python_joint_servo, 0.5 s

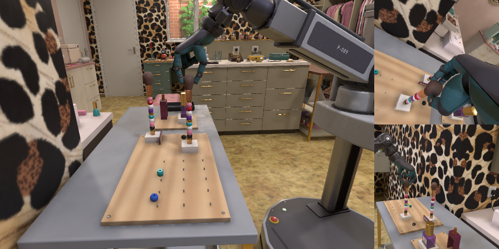R joints -4 112 75 -18 -80 29, 669 -3 220, 0 0 -100, 89 -46 0, 23, tips 13 29 121, 25 67 123, 7 67 123, -8 29 64, -17 31 56. Torso joints 525. Base. Camera 808 599 316, -20 -91 -35, -98 22 -2
arm.servo_j([-0.065, 1.955, 0.075, -0.318, -1.390, 0.513])
arm.gripper.move(0.023)
arm.move_thumb(0.013, 0.029, 0.121)
arm.move_index(0.025, 0.067, 0.123)
arm.move_middle(0.007, 0.067, 0.123)
arm.move_ring(-0.008, 0.029, 0.064)
arm.move_little(-0.017, 0.031, 0.056)
torso.move(0.525)
base.move(0.000, 0.000, 0.000)

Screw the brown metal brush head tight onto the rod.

arm.servo_j([-0.096, 1.950, 0.084, -0.420, -1.453, 0.673])
arm.gripper.move(0.008)
arm.move_thumb(0.023, 0.058, 0.108)
arm.move_index(0.022, 0.051, 0.118)
arm.move_middle(0.006, 0.050, 0.115)
arm.move_ring(-0.008, 0.029, 0.063)
arm.move_little(-0.016, 0.031, 0.058)
